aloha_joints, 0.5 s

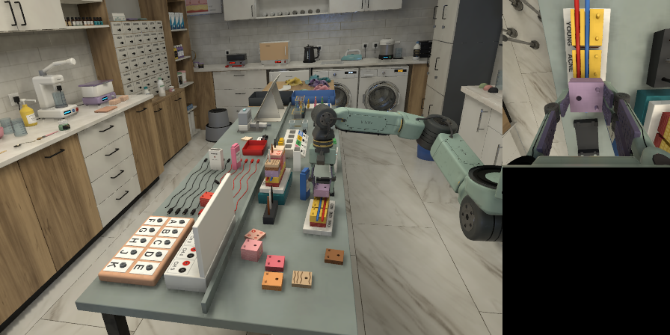R joints 58 104 -77 100 -73 100 -70, 709 -47 101, -1 1 -100, 90 43 0, 49. Torso joints 619. Base. Camera 171 870 631, 63 -67 -39, -74 -66 -6
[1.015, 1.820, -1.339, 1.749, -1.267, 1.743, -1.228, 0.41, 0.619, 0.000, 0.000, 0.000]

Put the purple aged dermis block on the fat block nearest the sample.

[1.027, 1.812, -1.346, 1.734, -1.283, 1.742, -1.251, 0.33, 0.619, 0.000, 0.000, 0.000]
